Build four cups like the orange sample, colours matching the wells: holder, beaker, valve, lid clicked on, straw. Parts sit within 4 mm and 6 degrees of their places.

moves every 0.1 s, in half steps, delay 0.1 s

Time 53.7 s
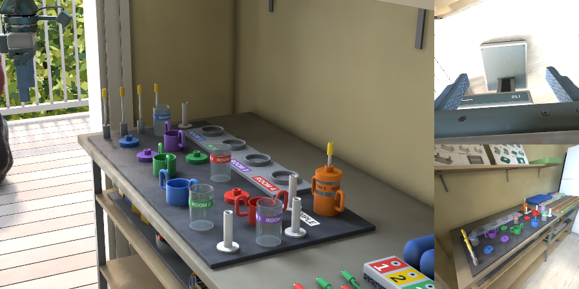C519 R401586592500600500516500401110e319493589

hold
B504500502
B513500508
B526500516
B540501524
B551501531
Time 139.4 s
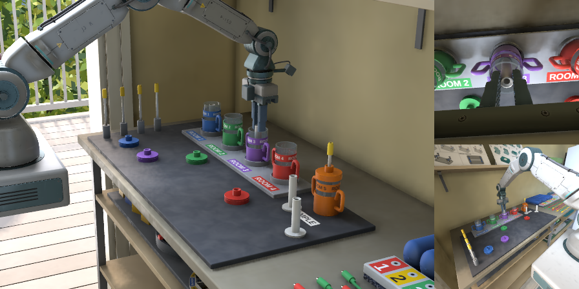C519 R526634677500600500544500410016e453536643

R500532500
R497528499
R499530498
R499522498
R497508499
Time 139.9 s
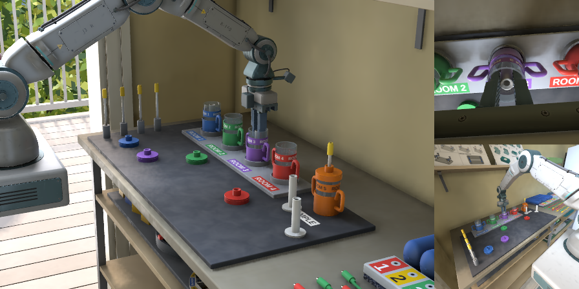C519 R526638677501600501544500410017e455539644

R497496499498502501510
R497494499499500503504
hold
R502496499500500500500
hold
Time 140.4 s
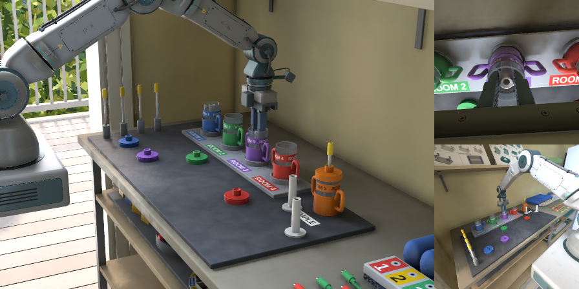C519 R526637677500600500544500410020e455538644

R500488500
R500474500
R500458500
R500452500
R498460501
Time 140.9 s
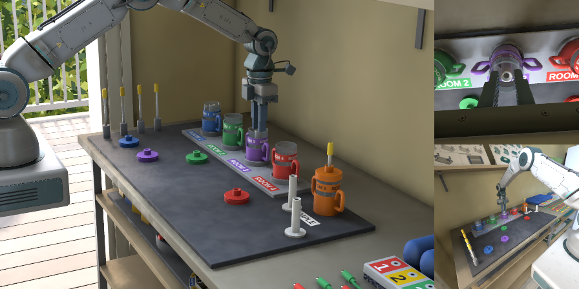C519 R526631677501600500544500410020e453536643

R500472500
R500486500
hold
hold
hold
R502496487500502500500
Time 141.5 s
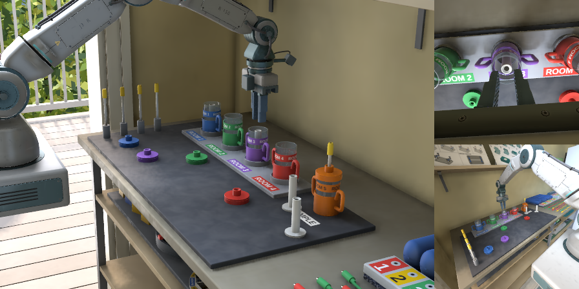C519 R526626677501600500544500410020e452534643

R507494470500502500508
R515494442500504500500
R521500417500506500509
R525504399500508500500
R525506391500508500504
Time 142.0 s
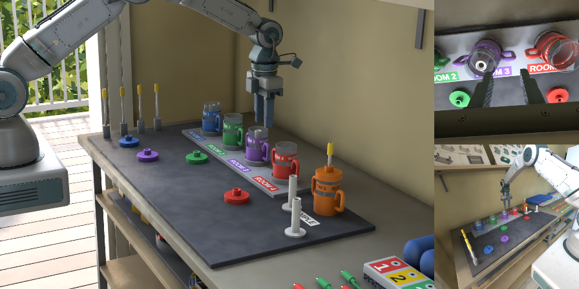C519 R529625664501600500541500409037e452532638

R526508388500508500500
R526510388500508500500
R526512388501510502500
R527512390500510500500
R527512390498508501500
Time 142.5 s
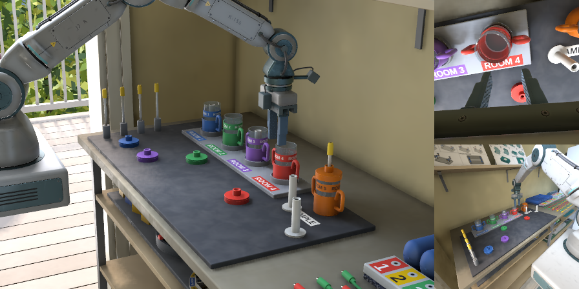C519 R536628635500600500533500406041e456532625

R525512392498506501500
R521510406500506500500
R518510422500506500500
R514504447
R508504468500504500500
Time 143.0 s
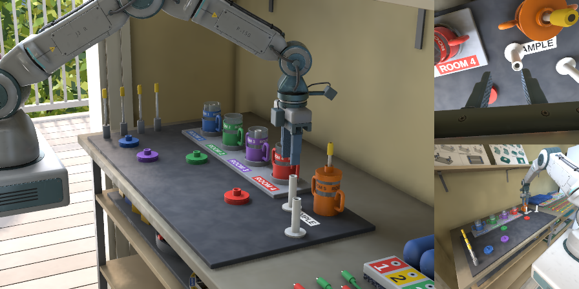C519 R541630610500600500528500404041e460537612

R503502484
hold
hold
hold
hold
R501510502500504500500
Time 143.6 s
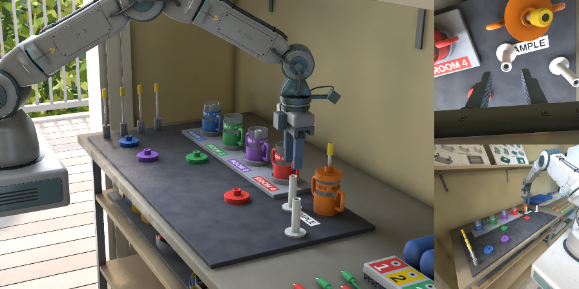C519 R542631608500600500526500404041e461538611

R501522502500508500500
R503536501500510500500
R503542501500512500500
R503540501
R500530500500502500468
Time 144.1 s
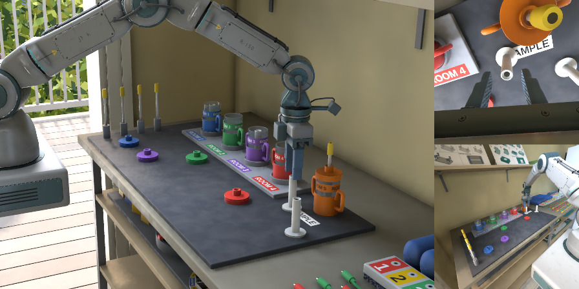C519 R542639609500600500519500402041e463542611

R500516500499500498500
R500506500
hold
R500504500
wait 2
R500490500
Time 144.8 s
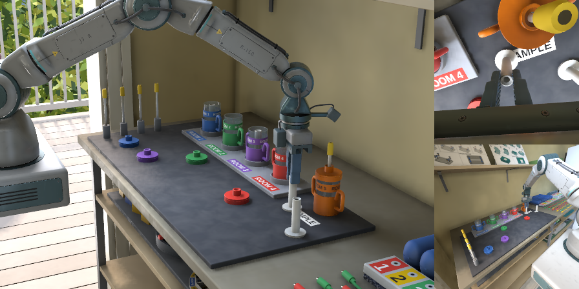C519 R542641609501600500518500402016e463542611

R500474500
R500442500
R499418504
R499404523
R497410547
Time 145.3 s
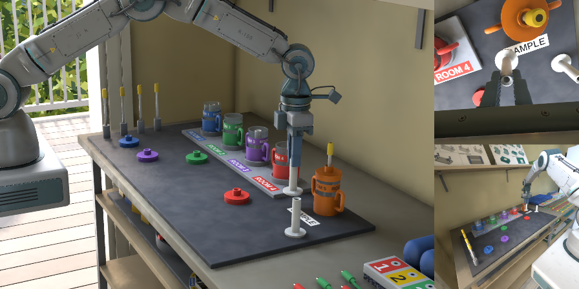C519 R542628609501600500519500402016e461538612

R496424575
R495442592
R496460601
R496470602500498500500
R497480592
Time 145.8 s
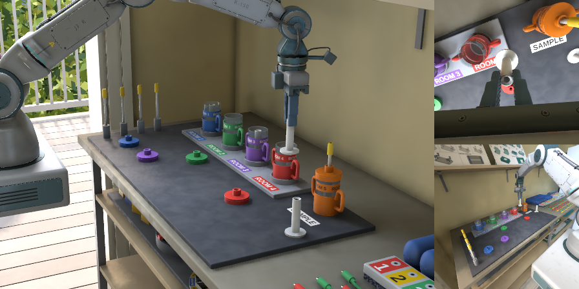C519 R542612630500600500519499402016e456532620

R496488577
R499494553
R498496532
R499498515
R499500504
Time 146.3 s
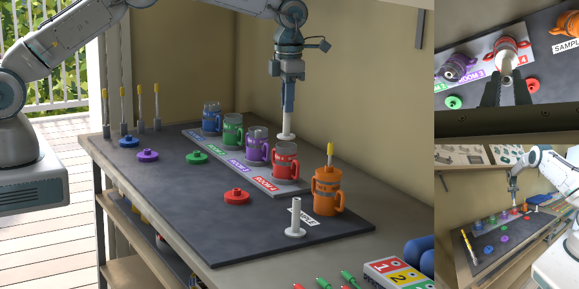C519 R541610646500600499520499402016e456533629

hold
hold
hold
R501510497
R501522497
R501528497
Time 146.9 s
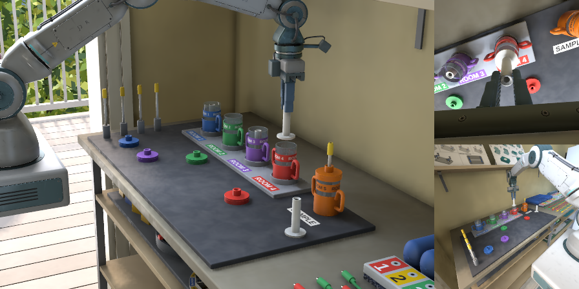C519 R541610646501600500520500402016e456534629

R502526499
R500524500502500499500
R500524500
R500532500
R500542500
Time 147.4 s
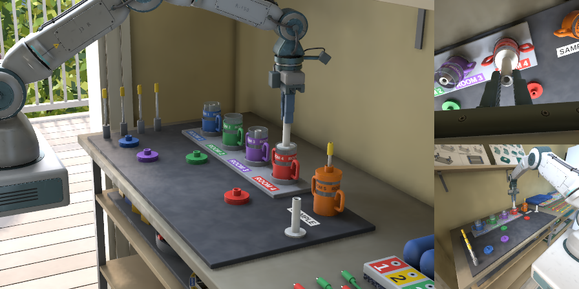C519 R541617645500600500519500402016e458535629

R500550500
R500552500
R500552500
R500552500
R500548500
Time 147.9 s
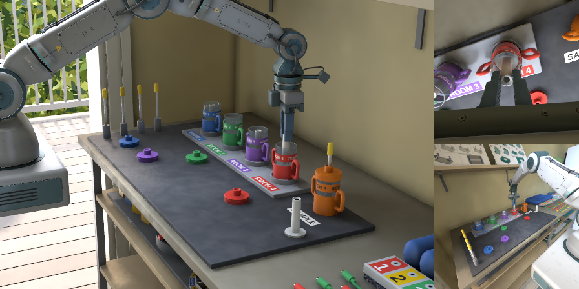C519 R541629645500600500519500402016e460540629

R500542500
R498532501
R498528501
hold
R500526500
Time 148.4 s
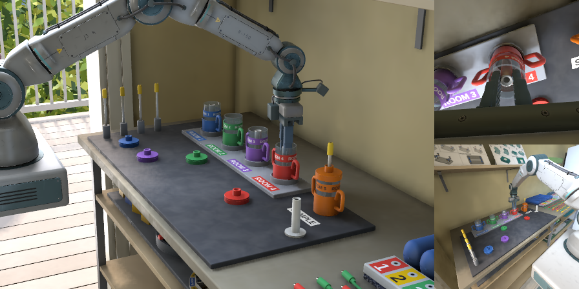C519 R542636645502600501519500402016e462543630

R497512499
R497502499499500503510
R497498499499500503504
hold
R500498500
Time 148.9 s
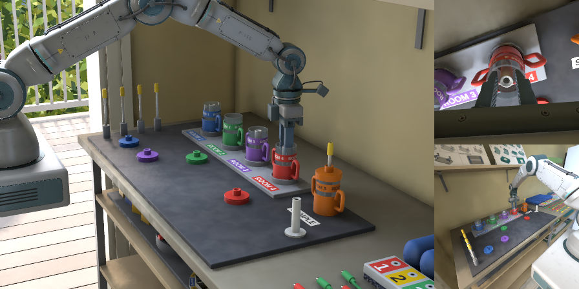C519 R541637645501600500519500402021e462543630

hold
hold
R500496500
R500488500
R500474500
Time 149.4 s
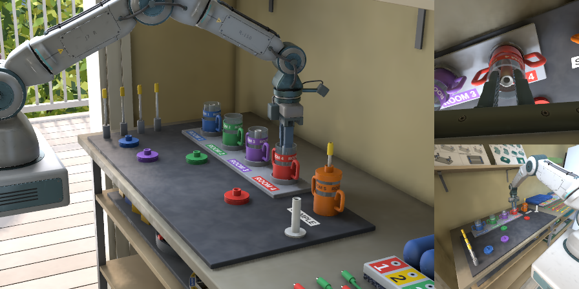C519 R541636645500600500519500402020e462542630

R500460500
R499454498
R500460500
R500470500
R500486500
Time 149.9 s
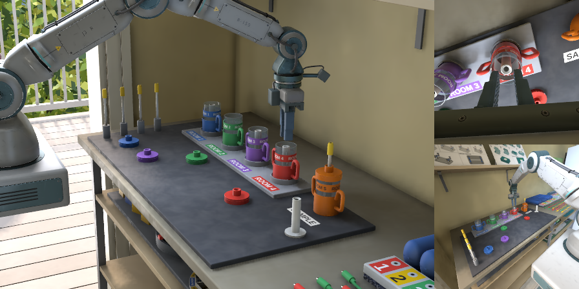C519 R541626645501600500519500402020e459538629

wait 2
R500500500
R499500498
R500500487
R499502471500500500508
R500504443
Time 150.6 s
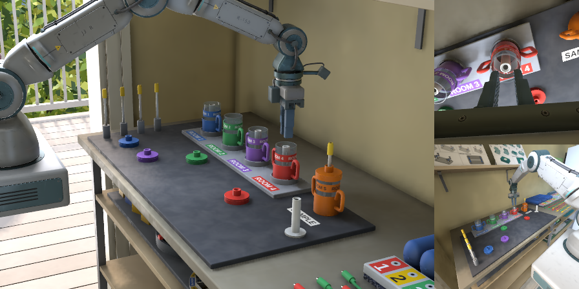C519 R541626644500600500520500402020e459538628

R500506418500500500516
R502508398
R499508391500500500504
R501510388
R501508388
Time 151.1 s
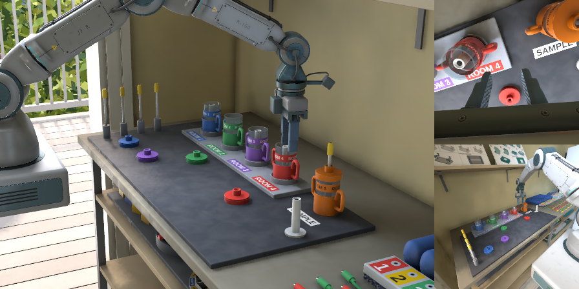C519 R541627624500600500519500402041e459536618

R501510388
R499510389
R499510389
R500508392
R500506405
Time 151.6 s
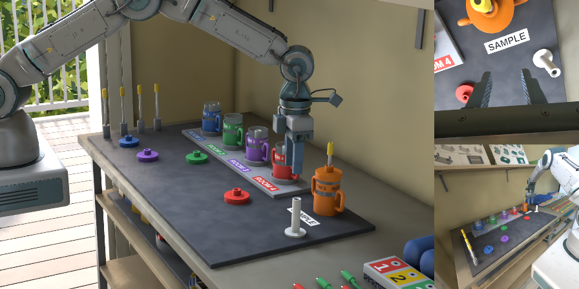C519 R541630595501600500519500402041e460537604

R500506424
R501504447
R500504468
R501500485
hold
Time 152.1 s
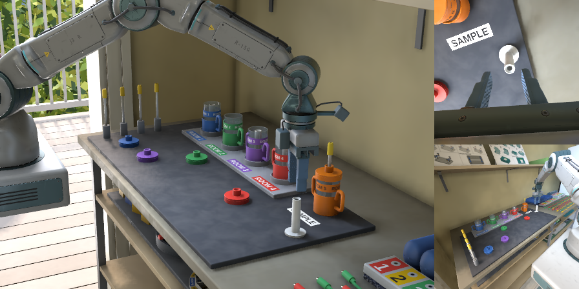C519 R541631577501600500520500402041e460540595

hold
R500500500501500502500
hold
hold
R500510500
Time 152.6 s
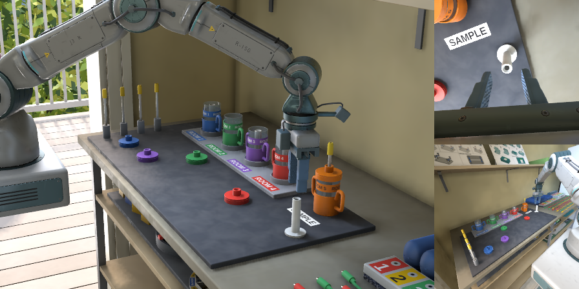C519 R541631576500600501520501402041e461541595

R500522500497500499500
R500538500
R501546502
R498540501
R500526500500500500468
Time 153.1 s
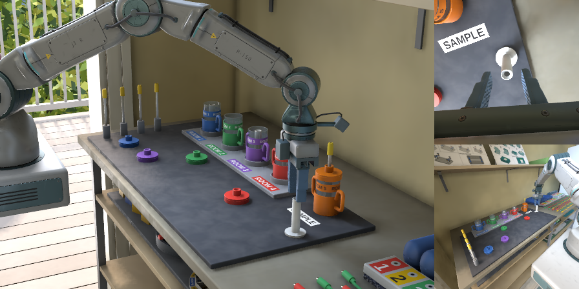C519 R541638576500600499520499402041e462543595

R500512500
hold
R500504500
hold
hold
R501490502
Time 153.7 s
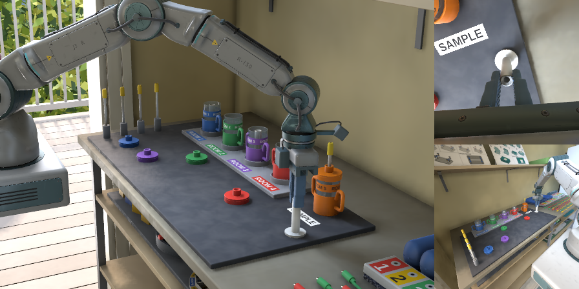C519 R541641576500600500520500402016e463545595

R498474507
R489452529
R477442556
R469442584
R463454599
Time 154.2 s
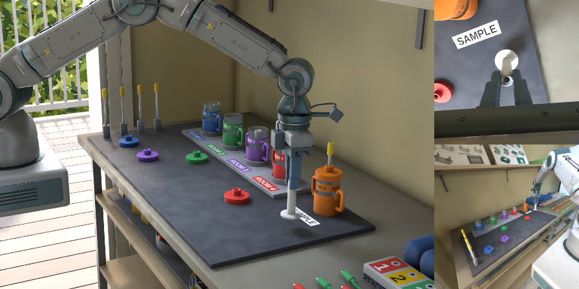C519 R538632584500600499519499402016e460538598

R461464604
R461468606
R460472608
R461476610
R463478609
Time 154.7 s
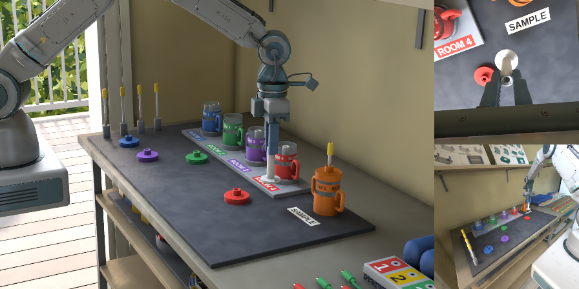C519 R527622614500600499519499402016e449523615

R465478609
R463480611
R463482611
R465482611
R465484611
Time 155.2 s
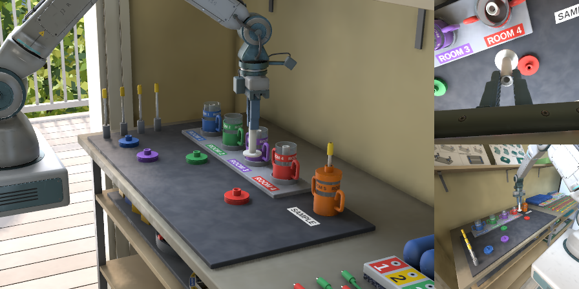C519 R518617643500600499519499402016e442518627

R466484613
R468484612502498499500
R470484611
R472486611
R473488614
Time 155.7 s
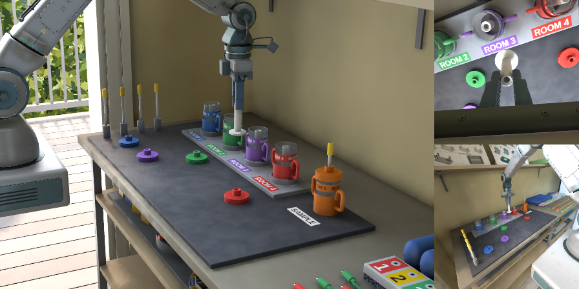C519 R511613672500600500520500402016e438517639

R475488616
R481488614
R489490611
R497492600
R506494582
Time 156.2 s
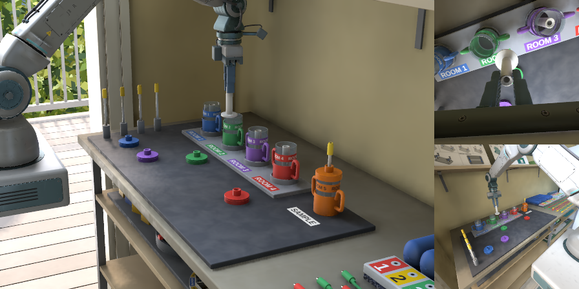C519 R507611700500600499520499402016e438525652

R514496554
R516498530
R512500511
hold
hold
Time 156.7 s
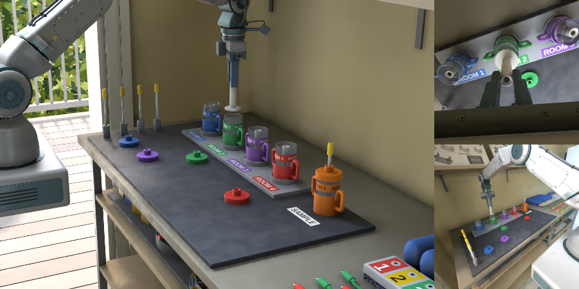C519 R510610708500600500520500402016e441530657

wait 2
R502510499
R502520499
R502526499
R500524500
R500524500
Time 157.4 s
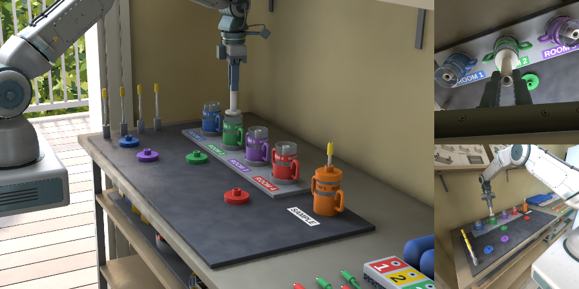C519 R510613708500600500520500402016e442531657

R500526500
R500538500
R500554500
R500562500
R500564500
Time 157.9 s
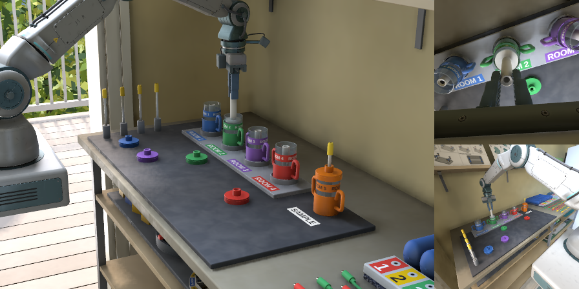C519 R510621708501600500520500402016e443534659

R500566500
R500564500
R500562500
R500556500
R500546500
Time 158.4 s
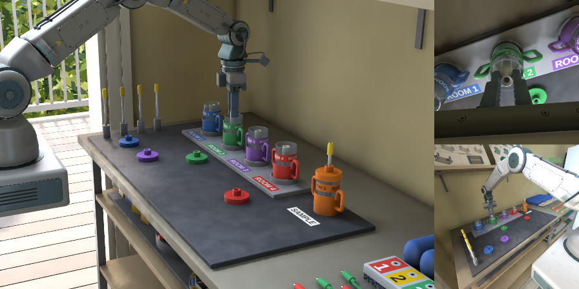C519 R510633708500600500520500402016e445538660

R500534500
R499528498
R499522498
R499508498
R497496499499502503510
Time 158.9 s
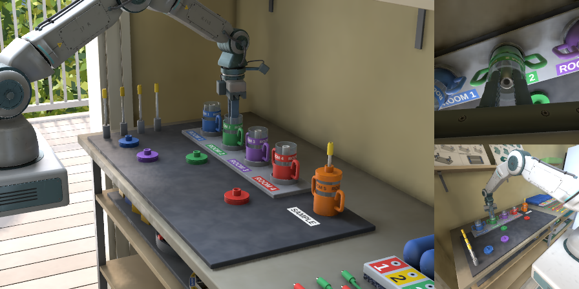C519 R510638708501600500521500402016e446540661

R497494499499502503504
R500492500
hold
R500496500500500500495
R500488500
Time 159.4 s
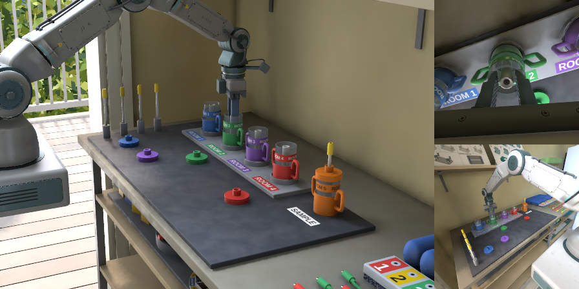C519 R510637708500600500520500402024e446540661

R500474500
R500460500
R499454498
R500460500
R500470500
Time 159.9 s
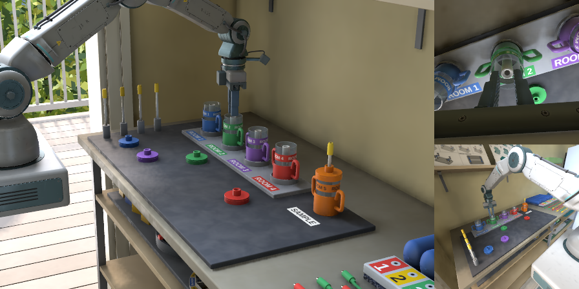C519 R510628708500600500520500402019e444536659

R500486500
hold
hold
hold
R493502492500498500504
R482506483502494499518
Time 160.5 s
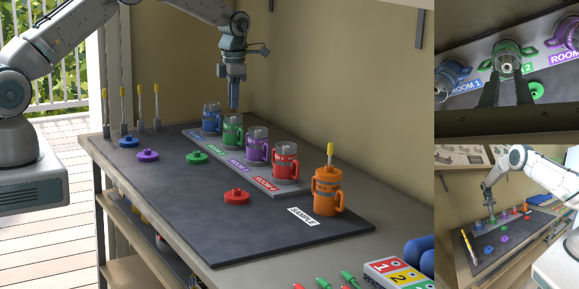C519 R510625708500600500520500402019e444535659

R465510470502490499500
R449516456500486500507
R439522444498482501500
R434530440500480500500
R434536440500480500500
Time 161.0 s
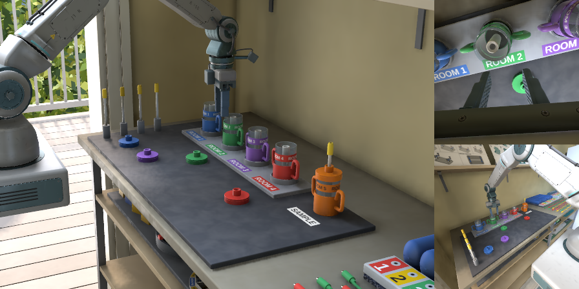C519 R498630698500600500531500405044e437523652

R437542445500482500500
R452544457500486500500
R467544471499490503500
R482534485
R492524494500498500500
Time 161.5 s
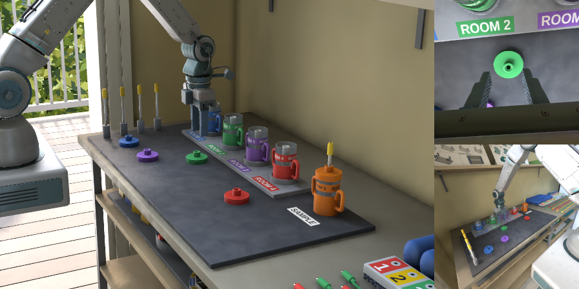C519 R486639687500600500542500409044e435520648

R497512499
R500504500500500500500
hold
hold
R500510500
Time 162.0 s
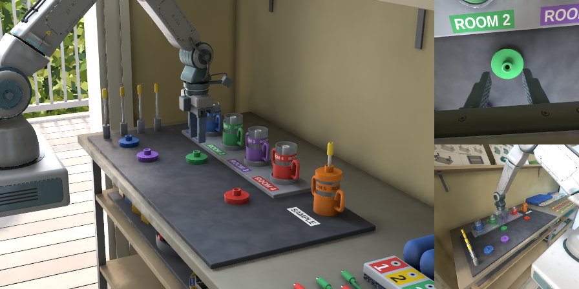C519 R485643687500600500543500410044e436521649

R499524498
R499542498
R499552498
R500546500
R500530500500500500469
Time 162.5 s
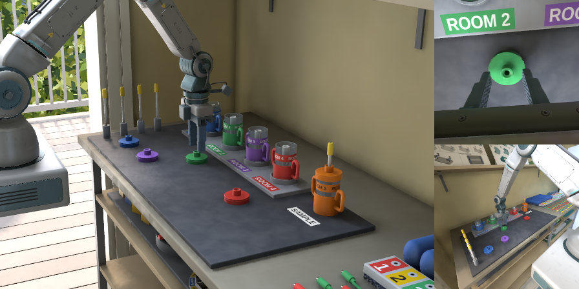C519 R485651686500600500543500410044e440526652

R500512500
R500506500
hold
hold
R500504500500500500494
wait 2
R500492500
R501478502
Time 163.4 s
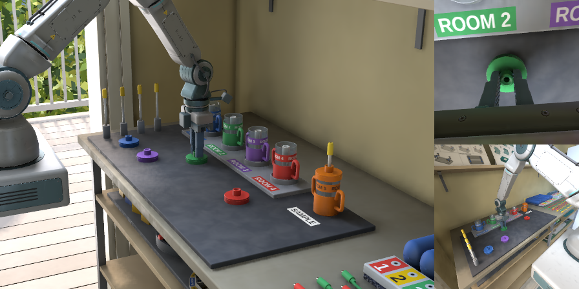C519 R485654686500600500543500410018e441527652

R508452510501500497500
R515430520503500495500
R525416532504500492500
R532414538505500490500
R540416544505500490500
